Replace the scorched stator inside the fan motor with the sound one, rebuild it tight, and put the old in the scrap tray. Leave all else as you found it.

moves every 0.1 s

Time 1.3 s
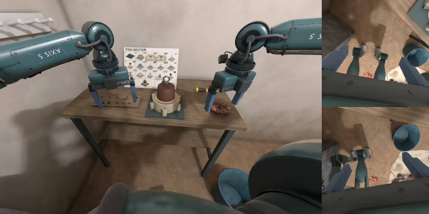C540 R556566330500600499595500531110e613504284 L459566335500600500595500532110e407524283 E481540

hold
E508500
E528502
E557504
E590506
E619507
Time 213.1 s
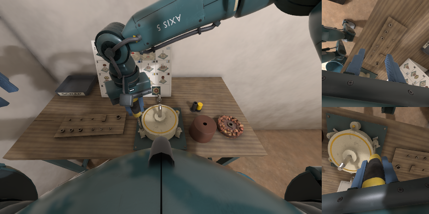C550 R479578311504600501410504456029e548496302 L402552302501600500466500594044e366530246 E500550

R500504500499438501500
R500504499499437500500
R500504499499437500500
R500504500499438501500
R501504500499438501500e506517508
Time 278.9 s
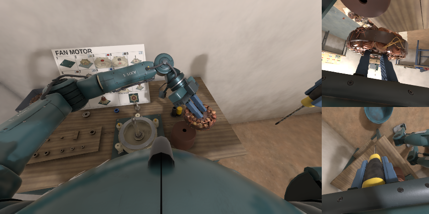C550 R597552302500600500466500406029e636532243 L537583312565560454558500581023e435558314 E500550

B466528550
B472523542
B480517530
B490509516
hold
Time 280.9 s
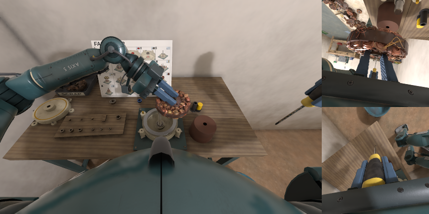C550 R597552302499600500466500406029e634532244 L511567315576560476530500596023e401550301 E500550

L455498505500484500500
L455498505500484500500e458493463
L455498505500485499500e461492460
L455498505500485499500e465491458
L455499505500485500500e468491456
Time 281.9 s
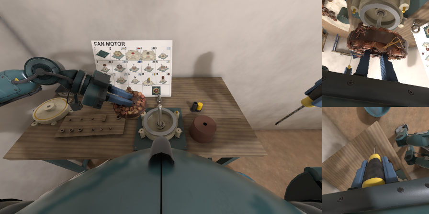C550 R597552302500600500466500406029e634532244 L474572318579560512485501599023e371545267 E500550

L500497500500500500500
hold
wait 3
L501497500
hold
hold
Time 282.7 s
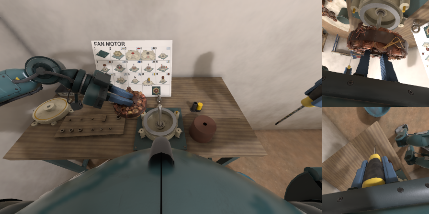C550 R597552302500600500466500406029e634532244 L474572319579560511485501599023e372545267 E500550

hold
L515497502501500499500
L531498504
L540498505
L539497505
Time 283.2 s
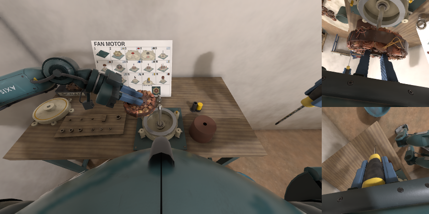C550 R597552302500600500466500406029e634532244 L484572320579560512485500599023e377547276 E500550

L538496505
L537498504
L527500503e518502521
L514504501e509500510
L504505500
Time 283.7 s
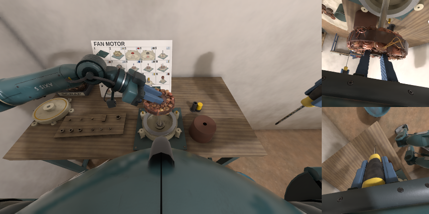C550 R597552302500600500466500406029e634532244 L499573322579560512485500599023e387549289 E500550

L500506500
L500502500501500499500
hold
L499497499
hold
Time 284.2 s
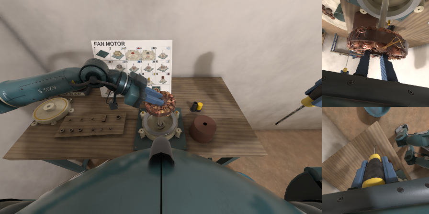C550 R597552302500600500466500406029e634532244 L500575323579560512485499599023e387550289 E500550

L499498499
L500502499
L500505499
L500504500
hold
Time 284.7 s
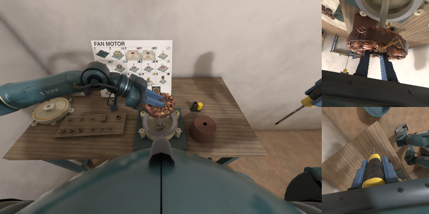C550 R597552302500600500466500406029e634532244 L500578323579560512485499599023e387551289 E500550

hold
L499497499
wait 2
L499498499
L498501499
L499503499
L499502499
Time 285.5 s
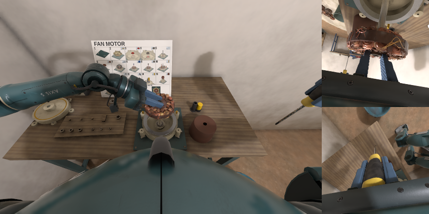C550 R597552302500600500466500406029e634532244 L500579323579560512485499599023e387552289 E500550

hold
hold
hold
L500506500
L500516500
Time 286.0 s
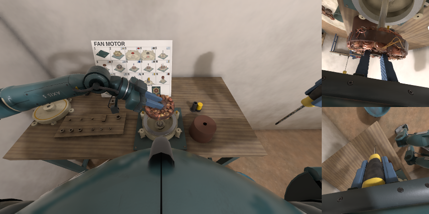C550 R597552302500600500466500406029e634532244 L500582323579560512485500599023e387552288 E500550

L500522499
L500520500
L500519499
L499519499
L499520500
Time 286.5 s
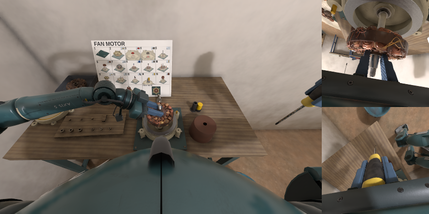C550 R597552302500600500466500406029e634532244 L500594323579560512485499599023e387558287 E500550

L500521500
L500520499
L500519499e502506499
L500516499e502503500
L500512500
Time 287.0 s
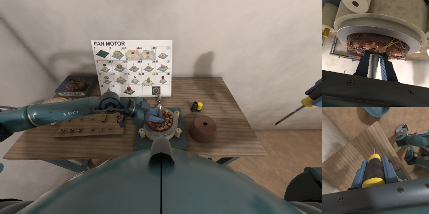C550 R597552302500600500466500406029e634532244 L500604323579560512485499599023e388562286 E500550

L499509500
L499506499
L499502499
hold
hold
L500500499
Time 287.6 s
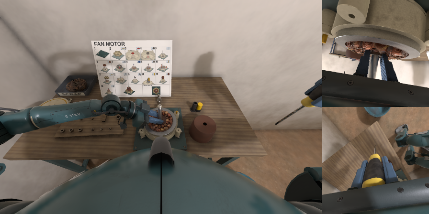C550 R597552302500600500466500406029e634532244 L500607323580559512485499599023e389563286 E500550

L500501500499500501510
L500500500500500501507
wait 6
L500501500
hold
hold
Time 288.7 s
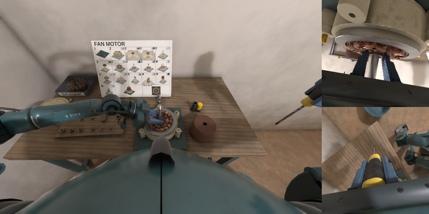C550 R597552302500600500466500406029e634532244 L500607323579560513485499599030e389563286 E500550

L491494499
L482488497
L478483497
L478484499
L475486511499499500500
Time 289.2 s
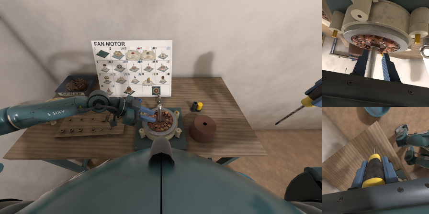C550 R597552302500600500466500406029e634532244 L491601322579560513485499599030e382559281 E500550

L472490526499497500512
L473496539500496500500
L477502546500496500500
L480505549500496500500
L481505549500496500500
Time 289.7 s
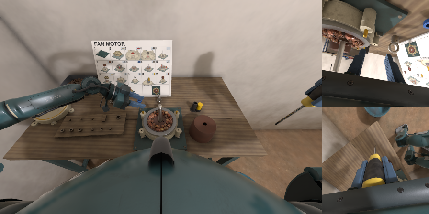C550 R597552302500600500466500406029e634532244 L478600344578560517478500598042e382558281 E500550

L481506549500496500500
L481507548500496500500
L484516541500496500500
L487523532
L493519517
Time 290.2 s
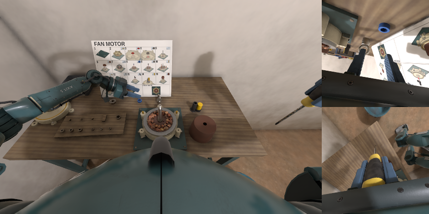C550 R597552302500600500466500406029e634532244 L469607365577560521473501596042e390563288 E500550

L497507506501499500500
hold
hold
L500511501
L500522501
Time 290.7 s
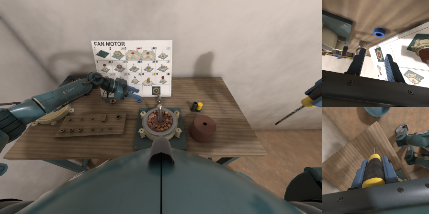C550 R597552302500600500466500406029e634532244 L469611365577560522473500596042e392565288 E500550

L500526500
L500522500
L500517500
L500512500e502501501
L500506500e500498501
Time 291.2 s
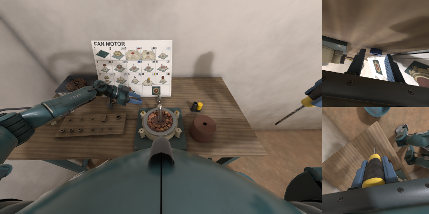C550 R597552302500600500466500406029e634532244 L469620365577560522473500596042e394569288 E500550

Le500499501
hold
L500500500500500500460
L500500500500500500460
L500500500500500500460
hold
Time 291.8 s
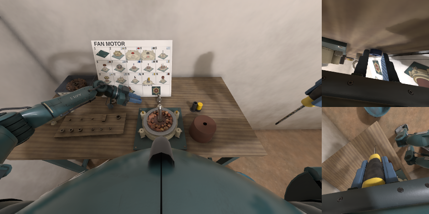C550 R597552302500600500466500406029e634532244 L469620365577560522473500596027e394569288 E500550

hold
hold
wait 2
L503480494
L506462486500501500500
L510457475500502501500
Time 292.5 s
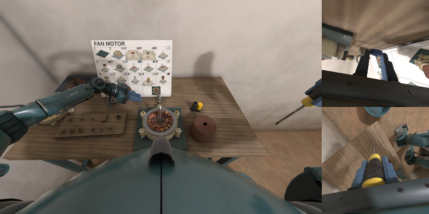C550 R597552302500600500466500406029e634532244 L470613363577560522473499596024e391565287 E500550

L514465465499503500500
L516468461500504500500
L517468460500504500500
L517468460500504500500
L517468461499504499500
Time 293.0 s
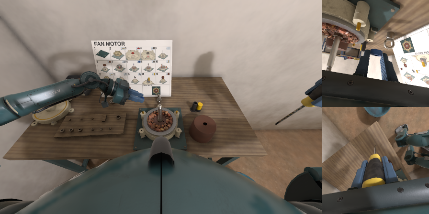C550 R597552302500600500466500406029e634532244 L478595344578560518478499598024e382556282 E500550

L517468461499504499500
L517468461500504500500
L517468460500504500500
L515470463500503500500
L509481477500502500500
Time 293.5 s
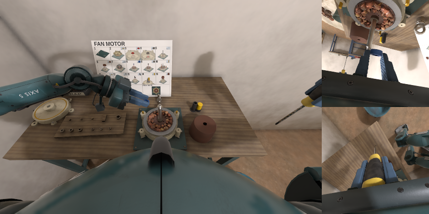C550 R597552302500600500466500406029e634532244 L487579323579560513484500599024e379549279 E500550

L504493492
L501500499
hold
L501501500
L510500502
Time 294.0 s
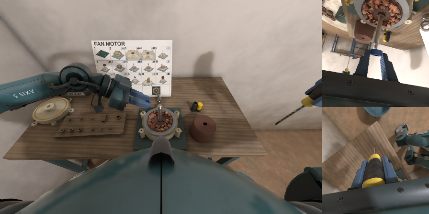C550 R597552302500600500466500406029e634532244 L488577321579560512485500599024e379549280 E500550

L520500503e513498518
L525500504
L524501504
L517504503
L509507501
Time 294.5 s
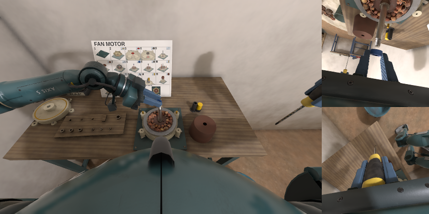C550 R597552302500600500466500406029e634532244 L499578323579560512485500599024e386549289 E500550

L503509501
L501509500
hold
L500502500
hold
hold
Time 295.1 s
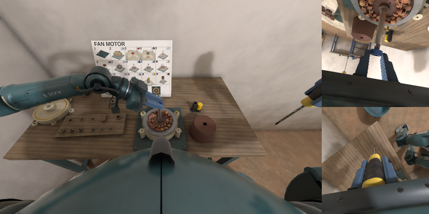C550 R597552302500600500466500406029e634532244 L500581323579560512485500599024e387551289 E500550

L500504500
L500508499
L500510499
L499509500
hold
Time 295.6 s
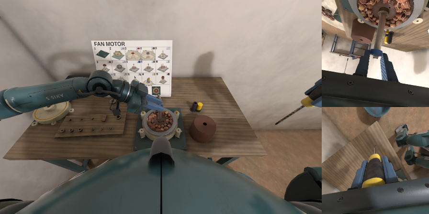C550 R597552302500600500466500406029e634532244 L500584323579560512485499599024e387552289 E500550

L500503500
hold
hold
L500509500
L500519500
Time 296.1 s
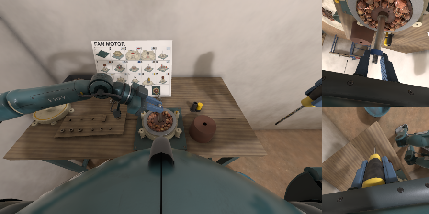C550 R597552302500600500466500406029e634532244 L500588323579560512485500599024e387553289 E500550

L500524500
L499524500
L499524500
L500523500
L500521500
